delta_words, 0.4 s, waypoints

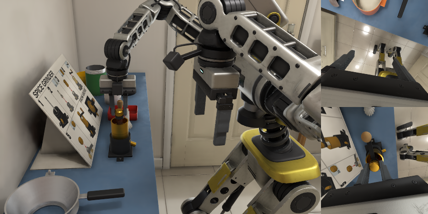R -127 431 858, 0 100 0, 100 0 8, 29. L 101 269 495, 0 100 0, -17 0 99, 110. Base. Camera 589, 1 43 90, 100 -2 0

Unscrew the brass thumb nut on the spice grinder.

R right 0 cw 4 close 29 L right 0 B500500500
